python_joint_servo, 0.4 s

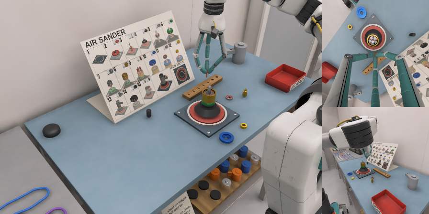R joints 105 52 -79 104 -80 106 -143, 481 -194 170, 0 0 -100, 96 29 0, 1, tips 0 -8 199, 6 4 199, -5 3 199. Torso joints 282. Base. Camera -90 494 705, 60 -51 -62, -65 -76 -1
arm.servo_j([1.827, 0.905, -1.378, 1.813, -1.394, 1.854, -2.490])
arm.gripper.move(0.001)
arm.move_thumb(0.000, -0.008, 0.199)
arm.move_index(0.006, 0.004, 0.199)
arm.move_middle(-0.005, 0.003, 0.199)
torso.move(0.282)
base.move(0.000, 0.000, 0.000)

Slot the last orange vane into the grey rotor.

arm.servo_j([1.780, 0.871, -1.350, 1.880, -1.403, 1.840, -2.853])
arm.move_thumb(0.000, -0.005, 0.197)
arm.move_index(0.002, 0.001, 0.197)
arm.move_middle(-0.001, 0.001, 0.197)
